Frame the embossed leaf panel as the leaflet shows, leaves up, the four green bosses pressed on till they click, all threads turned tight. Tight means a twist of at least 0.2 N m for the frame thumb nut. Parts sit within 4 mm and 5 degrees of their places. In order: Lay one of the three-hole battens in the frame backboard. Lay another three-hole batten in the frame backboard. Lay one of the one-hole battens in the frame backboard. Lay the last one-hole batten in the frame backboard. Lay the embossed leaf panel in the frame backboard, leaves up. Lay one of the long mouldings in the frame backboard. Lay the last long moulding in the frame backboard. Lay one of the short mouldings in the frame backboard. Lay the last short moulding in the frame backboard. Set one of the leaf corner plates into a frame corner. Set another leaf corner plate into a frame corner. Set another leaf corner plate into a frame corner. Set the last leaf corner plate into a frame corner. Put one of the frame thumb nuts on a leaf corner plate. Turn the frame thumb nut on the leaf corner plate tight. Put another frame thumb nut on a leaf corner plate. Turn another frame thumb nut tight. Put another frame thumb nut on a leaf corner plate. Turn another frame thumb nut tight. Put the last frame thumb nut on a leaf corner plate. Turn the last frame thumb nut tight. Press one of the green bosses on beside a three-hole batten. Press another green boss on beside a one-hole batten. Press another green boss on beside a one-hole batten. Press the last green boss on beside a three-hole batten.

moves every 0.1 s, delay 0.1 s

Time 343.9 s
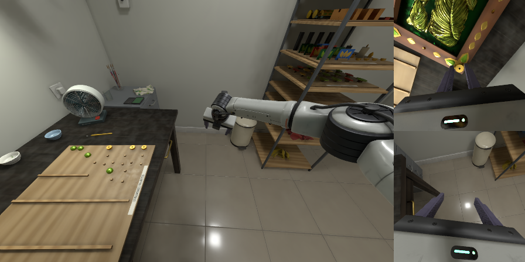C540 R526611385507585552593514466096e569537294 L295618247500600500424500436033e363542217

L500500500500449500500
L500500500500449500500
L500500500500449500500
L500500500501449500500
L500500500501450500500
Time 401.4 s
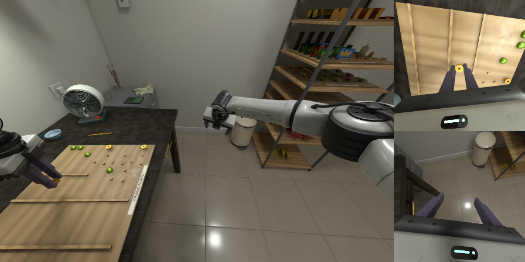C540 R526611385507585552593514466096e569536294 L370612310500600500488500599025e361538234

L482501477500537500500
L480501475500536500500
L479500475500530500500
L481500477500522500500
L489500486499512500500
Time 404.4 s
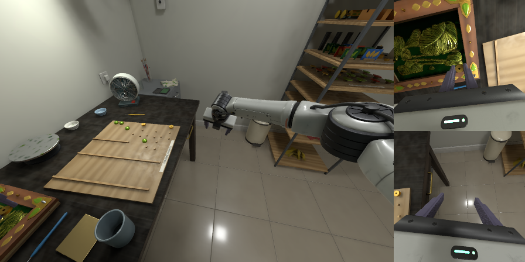C540 R526611385507585552593514466096e569536294 L352612287500600500517500598025e364538213

L487498484499464500500e503501490
L487498484499464500500e504501489
L488498485500464500500
L488499485500464500500
L489499486499464500500
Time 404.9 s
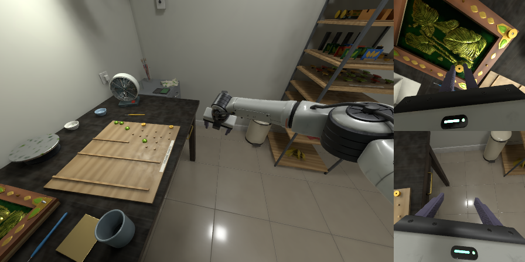C540 R526612385507585552593514466096e569536294 L344611278500600500450500586025e367539206

L489498487500463500500e503502493
L489498486500463500500e504504491
L489499487500464500500
L489499487500464500500
L490499487500464500500
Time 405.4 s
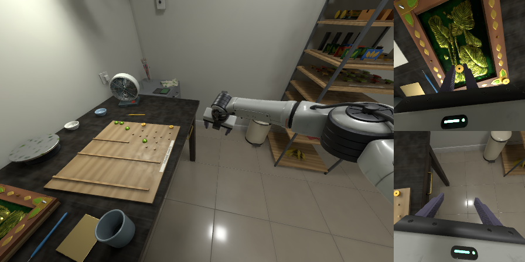C540 R526612385507585552593514466096e569536294 L337611270500600500403500526025e369539201

L490498487500464500500e503502494
L489498487500464500500
L490499488500464500500
L490499488499463500500
L490498487499463500500e502500496
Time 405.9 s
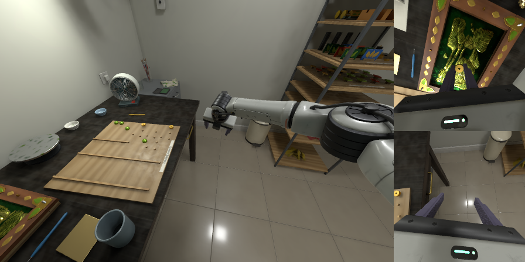C540 R526612385507585552593514466096e569536294 L332610263500600500410500457025e370539198

L490498488500464500500e503504495
L490499488500464500500
L490499488500464500500
L490499488500464500500
L490498488500464500500
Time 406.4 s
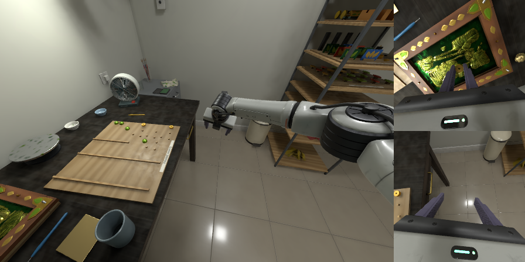C540 R526612385507585552593514466096e569536294 L326609256500600500459500409025e371540196

L490498487500464500500
L490499487500463501500e501503498
L490499488500463501500
L490499488500464500500
L490498487500464500500
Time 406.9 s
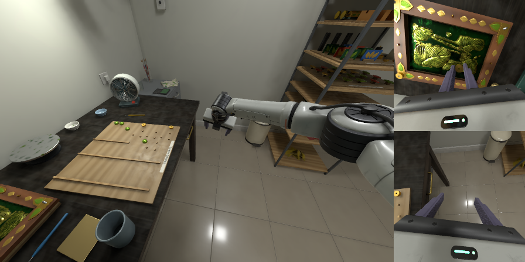C540 R526613385507585552593514466096e569537294 L320609249500600500529500404025e372541194

L489498487500464500500
L489499487500464500500
L489499487500464500500
L489498487500464501500
L489498486500463501500e499502500
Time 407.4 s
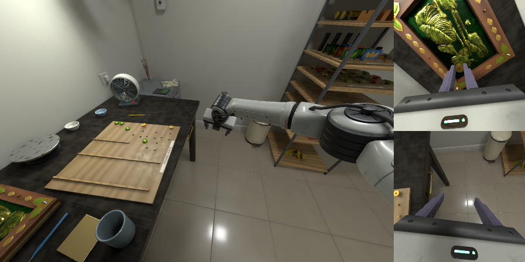C540 R526612385507585552593514466096e569537294 L315608242500600500580500440025e373540194

L489498486500463500500e499503501
L489498486500464500500e498501502
L488498486500464500500e499500502
L487499484500464500500
L486500484500464501500
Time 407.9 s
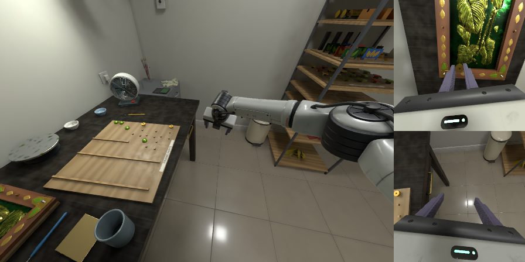C540 R526611385507585552593514466096e569536294 L308606234500600501599500514025e372540195

L486501483499464501500
L486502482499464500500
L485506482500465500500
L487513485500470501500
L490517489500478501500
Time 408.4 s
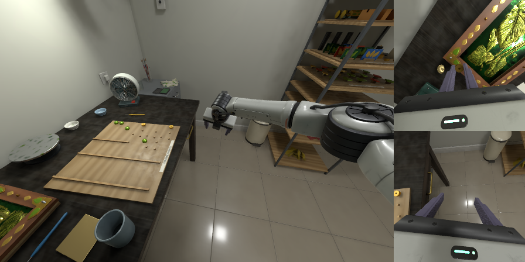C540 R526612385507585552593514466096e569536294 L300609224500600500568499573025e370541198

L495512494500489501500
L499504498500497500500
hold
L500499500500500500500
hold
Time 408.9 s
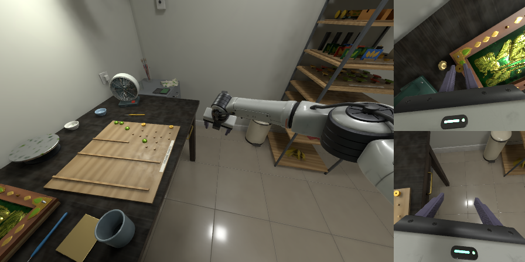C540 R526612385507585552593514466096e569536294 L298613222500600500556500583025e370543199

L500500500
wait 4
L500500501
L500500502
hold
hold
hold
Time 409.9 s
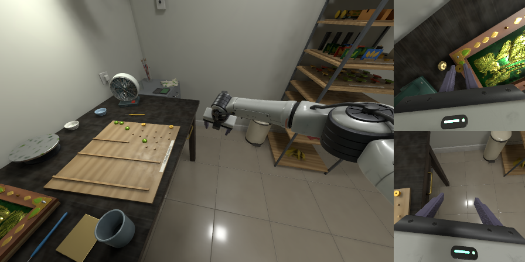C540 R526612385507585552593514466096e569536294 L298613222500600500556500583025e370543199

L490500506
L481500512
L485503511
L492506505
L496507501
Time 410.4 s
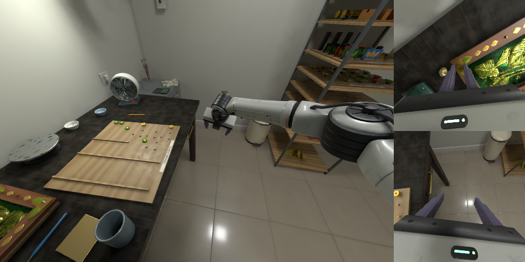C540 R526612385507585552593514466096e569536294 L292614226500600500556500583025e366543209

L499507501
L500506500
L500504499
hold
hold
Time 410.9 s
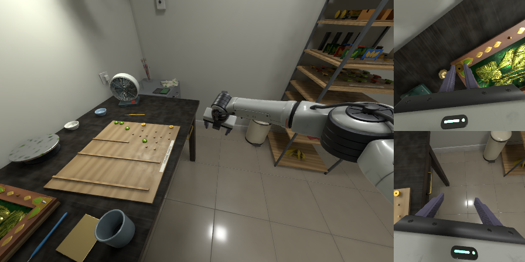C540 R526612385507585552593514466096e569536294 L292617226500600500556500583025e365544210

hold
L500503500
L500505500500503500500
L500503500500522500500
L500501501500542500500
L500501501500550500500
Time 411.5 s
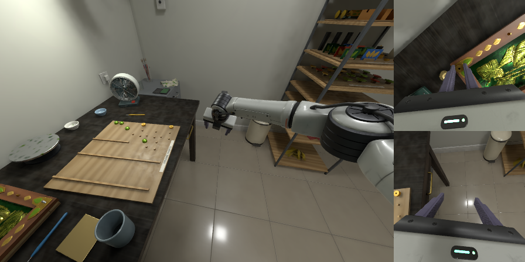C540 R526612385507585552593514466096e569536294 L292618226500600500568500574025e365545211

L500501501500552500500
L500501501500552500500
L500501501500552500500
L500501501500552500500
L500501501500552500500
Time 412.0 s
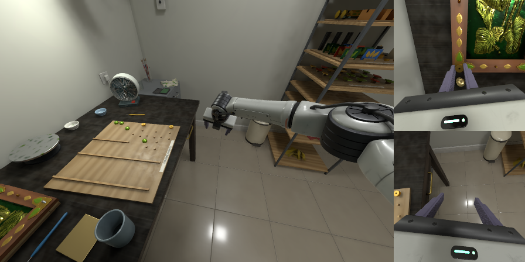C540 R526612385507585552593514466096e569536294 L292618226500600500597500475025e365545211

L500501501500552500500
L500501501500553500500
L500501501500553500500
L500501501500552500500
L500501501500552500500
